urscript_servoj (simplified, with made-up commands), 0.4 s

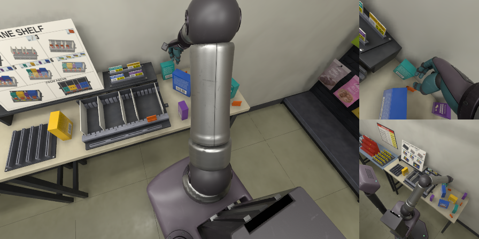R joints 23 36 -1 88 37 24 -57, 630 -192 116, 1 -5 -100, 100 4 1, 17, tips 15 31 125, 24 63 126, 6 63 125, -10 40 66, -21 39 60. Torso joints 704. Base. Camera 2 121 694, 45 -24 -86, -47 -88 0
servoj([0.3998, 0.6320, -0.0261, 1.5407, 0.6439, 0.4223, -0.9905])
rq_move(210)
set_thumb([0.015, 0.031, 0.125])
set_index([0.024, 0.063, 0.126])
set_middle([0.006, 0.063, 0.125])
set_ring([-0.010, 0.040, 0.066])
set_little([-0.021, 0.039, 0.060])
set_torso([0.704])
set_base([0.000, 0.000, 0.0000])

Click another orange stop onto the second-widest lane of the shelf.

servoj([0.5832, 0.8399, 0.0884, 1.3840, 0.6931, 0.4808, -1.1834])
set_thumb([0.015, 0.030, 0.125])
set_middle([0.006, 0.064, 0.125])
set_ring([-0.010, 0.041, 0.066])
